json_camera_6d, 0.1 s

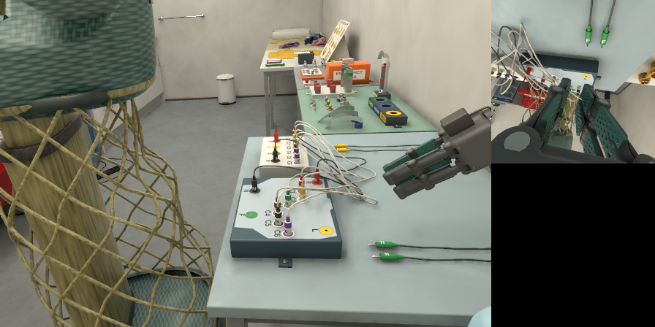R 259 24 551, -68 50 53, -36 40 -84, 19. Base. Camera 424, -7 -90 -43
{"arm": {"position": [0.259, 0.024, 0.551], "rotation": [0.633, 0.768, 0.097, -0.361, 0.405, -0.840], "gripper": 0.019}, "base": [0.000, 0.000, 0.000]}

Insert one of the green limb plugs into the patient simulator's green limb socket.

{"arm": {"position": [0.273, 0.054, 0.560], "rotation": [0.550, 0.807, 0.216, -0.283, 0.423, -0.861], "gripper": 0.019}, "base": [0.000, 0.000, 0.000]}
